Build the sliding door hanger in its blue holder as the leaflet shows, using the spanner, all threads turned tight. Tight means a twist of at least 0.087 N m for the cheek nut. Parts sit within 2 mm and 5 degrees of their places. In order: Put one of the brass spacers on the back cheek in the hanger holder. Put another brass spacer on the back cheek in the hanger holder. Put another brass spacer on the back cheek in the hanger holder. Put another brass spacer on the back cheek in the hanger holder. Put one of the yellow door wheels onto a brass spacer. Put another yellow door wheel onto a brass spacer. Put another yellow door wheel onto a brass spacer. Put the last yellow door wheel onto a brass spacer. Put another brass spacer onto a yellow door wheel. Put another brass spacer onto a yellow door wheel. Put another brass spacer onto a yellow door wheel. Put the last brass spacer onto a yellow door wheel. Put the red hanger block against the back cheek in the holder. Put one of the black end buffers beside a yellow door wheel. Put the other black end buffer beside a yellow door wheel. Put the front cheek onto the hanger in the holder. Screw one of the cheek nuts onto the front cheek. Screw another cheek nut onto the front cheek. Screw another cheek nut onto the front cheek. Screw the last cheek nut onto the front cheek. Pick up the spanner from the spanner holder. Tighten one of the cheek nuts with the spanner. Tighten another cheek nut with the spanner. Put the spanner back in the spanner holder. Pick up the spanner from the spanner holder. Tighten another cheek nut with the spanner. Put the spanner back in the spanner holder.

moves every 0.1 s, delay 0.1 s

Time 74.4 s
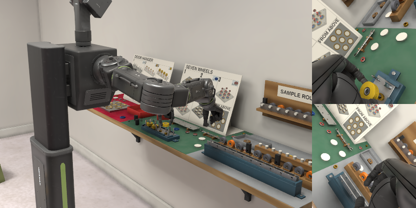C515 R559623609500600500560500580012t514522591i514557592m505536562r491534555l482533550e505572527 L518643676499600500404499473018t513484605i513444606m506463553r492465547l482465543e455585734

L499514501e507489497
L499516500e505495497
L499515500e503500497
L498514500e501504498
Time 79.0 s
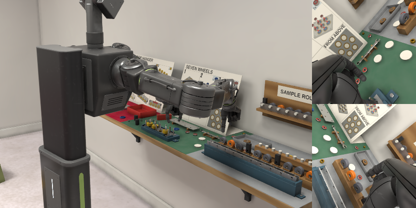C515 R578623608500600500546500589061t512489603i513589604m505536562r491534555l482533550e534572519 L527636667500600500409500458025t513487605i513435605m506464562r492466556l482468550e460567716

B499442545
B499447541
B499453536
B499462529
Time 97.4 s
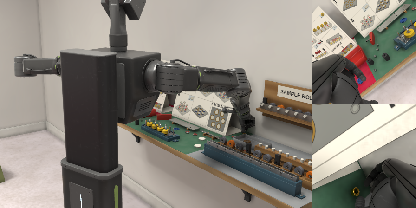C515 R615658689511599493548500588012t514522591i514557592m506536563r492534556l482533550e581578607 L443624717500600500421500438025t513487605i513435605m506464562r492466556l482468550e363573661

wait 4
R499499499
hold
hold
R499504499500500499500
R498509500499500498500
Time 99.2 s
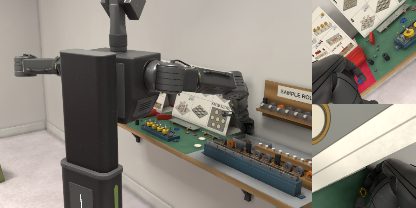C515 R614662690513599493548500588011t514523591i514556591m506536563r492534556l482533550e579582609 L443624717500600500421500438025t513487605i513435605m506464562r492466556l482468550e363573661

Ri500495501
hold
Rt500498499i500499500
Rt500500499i501499499m500500499r500500499l500500499
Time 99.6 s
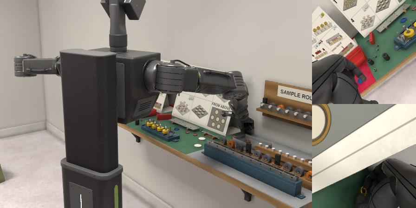C515 R614662690513599493548500588004t515527591i515551592m506536563r492534556l482533550e579582609 L443624717500600500421500438025t513487605i513435605m506464562r492466556l482468550e363573661

Rt500502498i501498498m500500497r500500497l500500498
Ri500497499
Rm500500497l500500498
Rm500500497r500500498l500500498
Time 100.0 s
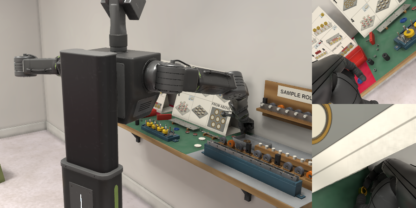C515 R614662690513599493548500588004t515526590i516550590m506536560r492534553l482533549e579582609 L443624717500600500421500438025t513487605i513435605m506464562r492466556l482468550e363573661

Rt500502500r500500498
Ri500497500m500500498r500500498l500500498
Rm500501498r500501498
Rt500503499l500501498
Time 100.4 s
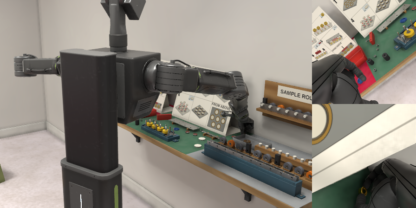C515 R614662690513599493548500588004t515526590i515550591m506536557r492534551l482533547e579582609 L443624717500600500421500438025t513487605i513435605m506464562r492466556l482468550e363573661

R500498498
R500494497
R498489495
R495482491
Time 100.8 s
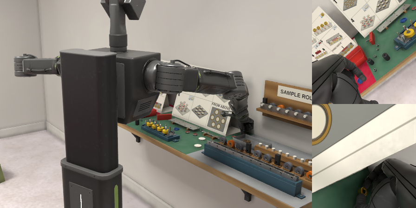C515 R614662690513599493548500588004t515526590i515550592m506537556r492534550l482534545e579581609 L443624717500600500421500438025t513487605i513435605m506464562r492466556l482468550e363573661

R490478485e515474483
R484474478m500499501l501500501
R475474472
R466475466r499500501
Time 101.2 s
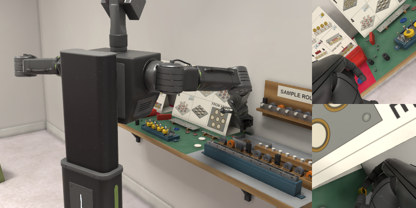C515 R612656687514599493548500588004t515526590i515550592m506537556r492534550l482534545e583575605 L443624717500600500421500438025t513487605i513435605m506464562r492466556l482468550e363573661

R457477462i501496498
R450478458e516479465 Le501499502
R444479458r500501499e513483467
R440480459t500504499m500501499l500500499e509485474
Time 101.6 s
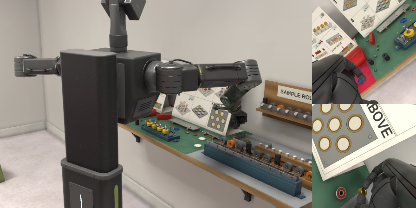C515 R600649676514599493548499588004t515526590i515549591m506536557r491534551l482534546e589567593 L443624717500600500421500438025t513487605i513435605m506464562r492466556l482468550e363573661

R436482467499498501500e505490485
R432485479499496501500e499491502
R428489493499493501500
R427492506500492501500
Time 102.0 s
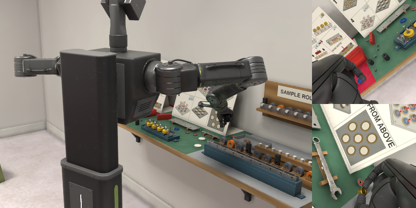C515 R582643666514599493547499588004t514527590i516549591m506537556r491535550l482534545e591564587 L443623717500600500421500438025t513487605i513435605m506464562r492466556l482468550e363573661

R426495514499490501500
R427497519500490500500e478503547
R427497520500489500500e474503549
R427497520500490500500e471503549
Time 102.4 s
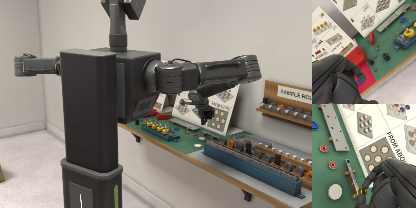C515 R560641670514599494539500592004t514527590i516549591m506537556r491535550l482534545e587564598 L443624717500600500421500438025t513487605i513435605m506464562r492466556l482468550e363573661

R427497520500490501500e466504549
R427497520500490501500e464505547 Le501497502
R429498521500489501500e463507544
R431498520500489501500e460506541
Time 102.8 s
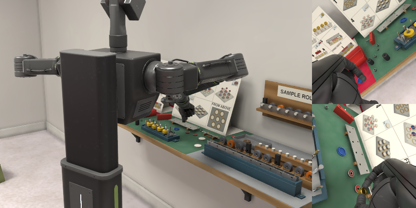C515 R538641677515599495529500596004t514527590i516549591m506537556r491535550l482534545e578565613 L443624717500600500421500438025t513487605i513435605m506464562r492466556l482468550e363574661

R437502518500490500500
R446506515501492500500
R459511510501494500500
R475514505
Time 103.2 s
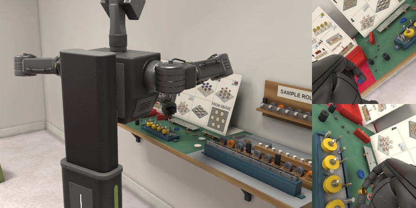C515 R518641684515599496519501598004t514527590i516549591m506537556r491535550l482534545e566567625 L443624717500600500421500438025t513487605i513435605m506464562r492466556l482468550e363573661

R488512502
R496508500t501502500i500497499
R499504499m500499501l500500501
Rt501503499r500500501
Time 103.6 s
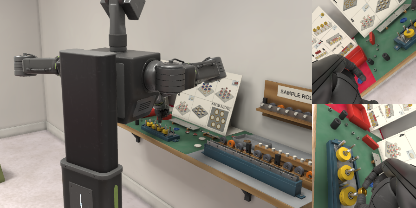C515 R512645686515599497516500599004t514526591i515549591m506537556r491535550l482534545e562571628 L443624717500600500421500438025t513487605i513435605m506464562r492466556l482468550e363573661

hold
hold
hold
R501500499
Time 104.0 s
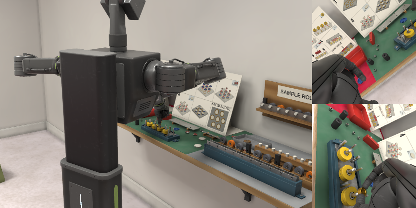C515 R511645686515599498516500599004t515526591i515549592m506536557r492535551l482534546e562571628 L443624717500600500421500438025t513487605i513435605m506464562r492466556l482468550e363573661

R502502499501500500500
R502504499
R501505498
R501508498
R500510498
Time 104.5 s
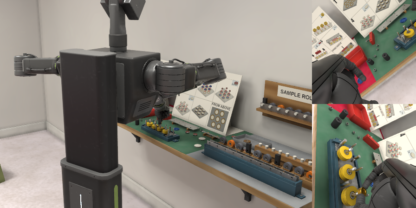C515 R512646686515599498516499599004t515526591i515549592m506536557r492535551l482534546e562572628 L443624717500600500421500438025t513487605i513435605m506464562r492466556l482468550e363573661

R500512499e496506502
R500511499
R500508499
hold
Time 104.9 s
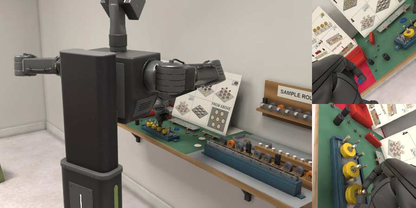C515 R512650686515599498516499599004t515526591i515549592m506536557r492535551l482534546e561574628 L443624717500600500421500438025t513487605i513435605m506464562r492466556l482468550e363572661

hold
hold
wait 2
Lt500502500i500497501
Lt500510501i500489501
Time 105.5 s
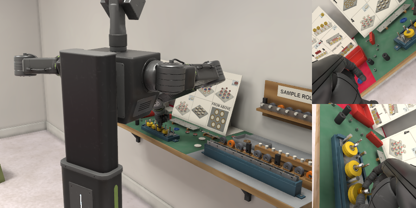C515 R512651686515599498516499599004t515526591i515549592m506536557r492535551l482534546e561574628 L443624717500600500421500438025t513487605i513435605m506464562r492466556l482468550e363572661

Lt500518500i500482500
Lt500520498i500481498
Lt500514498
Lt500508498
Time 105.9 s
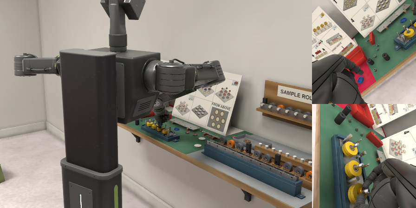C515 R512651686515599498516499599004t515526591i515549592m506536557r492535551l482534546e561574628 L443624717500600500421500438054t513505604i513414605m506464562r492466556l482468550e363572661

hold
hold
Rt500502499i500498499 L513502491t500493501i500502501
R501498499t500501500i500499500 L526505483t500490499i500508501
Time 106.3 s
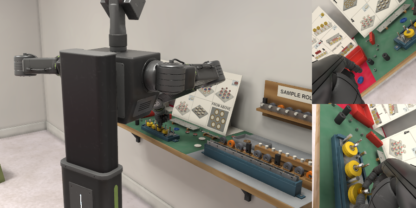C515 R512651686515599498516499599004t515526591i515549592m506536557r492535551l482534546e561574628 L443624717500600500421500438060t513510603i513412604m506464562r492466556l482468550e363572661

Rt500499500i500501500 L539508476t500486494i500511496
R501497499t500499500i500501500 L546510471t500486487i500512491
R500494499t500498500i500502500 L554511467t500490488i500511486
R501488498t500497500i500503500 L560513462t500490492i500510490
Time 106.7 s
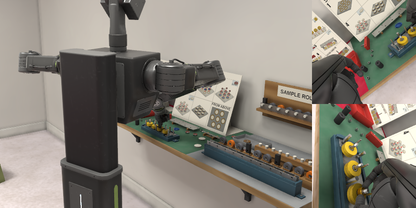C515 R512651686515599498516499599006t515525591i515550592m506536557r492535551l482534546e561574628 L454626711500600500421500438035t513493595i513427599m506464562r492466556l482468550e366570667

R504479494t499495500i499506500m500500501r500500501l500500501 L565513460t500495498i500504498
R511472488t499498500m500500503r500499502l500499502 L567514458t500497499i500502499m500500499r500500499l501499499
R523470477m500500504r500498503l501499502e527475482 L568514457t500499500i500502500m500499500r500501500l501500500
R535473465m500500504r500499503l501499502e537476470 L568514456i500498500r500501500
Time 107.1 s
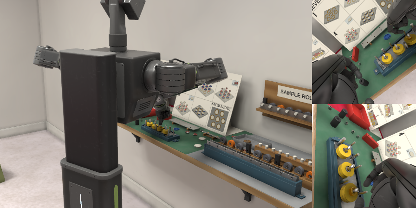C515 R514645684515599499516499599013t514521591i514556592m506536558r492535552l482534547e563571627 L472631699499600500421499438025t513486591i513433592m506464562r492466555l482467550e379566682

R544476455500500501500l501499502e545476458 L569514456t500495499i500502499m500500499r500500499l500500499e587502548
R550479449500501502500r500500502e548480448 L569514457500501499500t500499500i500501499m500500501r500499500l500499500
R552481446m500500501l500500501e548480440 L568515457i501505499m500501500r500499500
R553481445499501503500e546482431 L568514457500502499500t500498500i501506499m500500498r500500498l500500498e595512520
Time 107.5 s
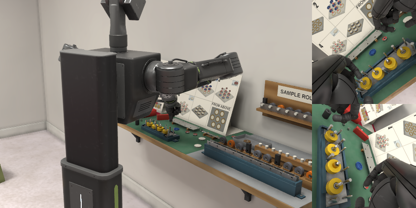C515 R526638671514599499516498599012t514522591i514557592m506536562r492534555l482532549e575564616 L493635686499600500421499439022t513484590i513435591m506463562r492466555l482467549e404566697

R553482445499502503500e542483424 L567515457t500501500i500502500m499500500r500500501l500500501e594514510
R553481445499503503500e537485416 L568514457500502499500t500499500i500501500m500500501r500500501l500500501e591515501
R554482445500503502500e530488410 L568514457500502499500t501501500i500498501m500500502e588517493
R554482445500504502500e523498401 L567514458501503499500e583519485
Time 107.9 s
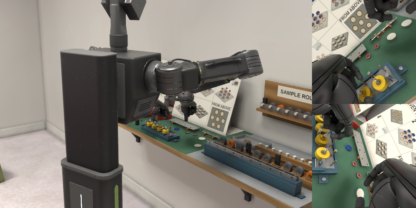C515 R542632655511599499518499598012t514522591i514557592m506536562r492534555l482533550e588559594 L513640673500600500420499440020t513483590i514438591m505464562r492466556l482467550e433570702

R553482445500505502500e514507394 L567514458501503499500e579520478
R552482445500506503500e504516389 L566515458500504499500e574520473
R553482446499507503500e492521389 L566515458500504499500e569520468
R553482446499508503500 L566515459500504499500e564519464
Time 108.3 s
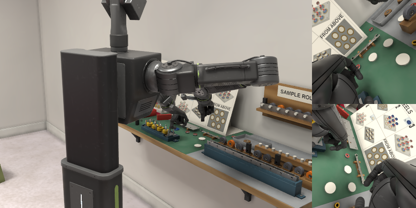C515 R558627638508600499523499597012t514522591i514557592m506536562r492534555l482533550e594559563 L534645660500600500418500442021t514484590i514437592m505463563r492466556l482467550e458575696

R553482446500509502500 L565514460500505499500e559520460
R552482445500511502500 L563515462500505499500e549530458
R551482445501513502500 L553520468e534541460
R551482445500514502500 L540525476500503499500e521548464
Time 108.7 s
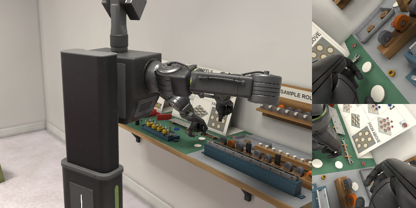C515 R574621622505600499532500595012t514522591i514557592m506536562r492534555l482533550e586567531 L554650648499600500415500447021t514484590i514437592m505463563r492466556l482467550e477582684

R552482446501516502500 L523527486e508543473
R552482446500518502500 L511524494e501533482
R552482446501520502500 L503517499e498521490
R553482445500522502500
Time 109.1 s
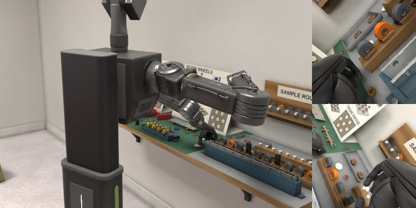C515 R590616605503600499547499588012t514522591i514557592m506536562r492534555l482533550e572575512 L562657642500600500415500448021t514484590i514437592m505463563r492466556l482467550e482594675

R553481445501524502500
R553481445500525501500e477509484
R549483449500525501500e483500487
R544485454500525500500e489496492
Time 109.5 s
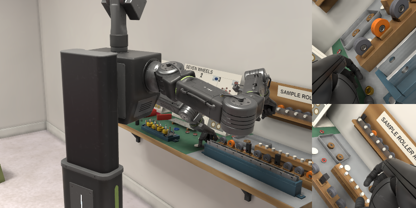C515 R606610589500600500567500574012t514522591i514557592m506536562r492534555l482533550e562579504 L562659642500600500414500448021t514484590i514437592m505463563r492466556l482467550e481597674

R539486459500524500500e492487492
R535487463499523499500e495485494
R525490473499517499500
R515493484
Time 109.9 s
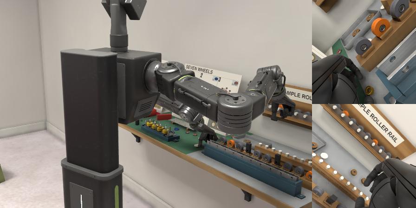C515 R618606576500600500583500556012t514522591i514557592m506536562r492534555l482533550e558577501 L562659643500600500414500448021t514484590i514437592m505463563r492466556l482467550e481597674

hold
hold
hold
R499499499
hold
